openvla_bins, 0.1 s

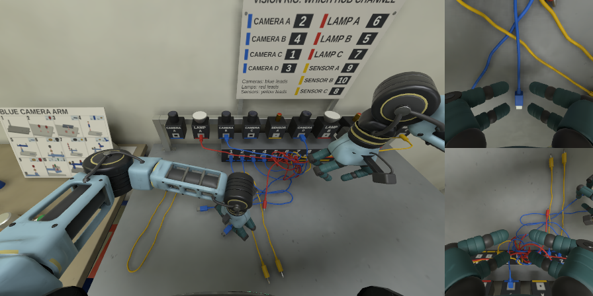R 286 73 397, 1 68 73, -100 1 0, 25, tips 19 -21 109, 19 21 109, -19 21 109, -19 -21 109. L 39 254 510, 0 69 72, 68 53 -50, 25, tips 19 21 109, 19 -21 109, -19 -21 109, -19 21 109. Base. Head 0 47. Camera 573, 0 -68 -73

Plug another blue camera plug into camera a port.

128 128 128 128 128 128 59 128 128 128 128 128 128 128 128 128 128 128 128 128 133 133 129 128 127 59 128 128 128 128 128 128 128 128 128 128 128 128 128 128 128 128 128
